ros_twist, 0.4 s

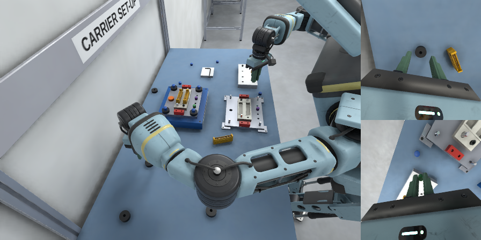R 426 -164 70, 0 0 -100, 37 93 0, 12. L 590 458 50, 0 0 -100, -91 -40 0, 48. Base. Camera 195 707 670, 46 -53 -71, -81 -58 -9

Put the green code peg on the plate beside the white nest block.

right_twist: {linear: {x: -0.097, y: 0.191, z: 0.003}, angular: {x: 0.01, y: 0.01, z: 0.44}}
right_gripper: {position: 0.000}
left_twist: {linear: {x: 0.000, y: 0.000, z: 0.000}, angular: {x: 0.00, y: 0.00, z: 0.00}}
left_gripper: {position: 0.048}
cmd_vel: {linear: {x: 0.000, y: 0.000}, angular: {z: 0.000}}
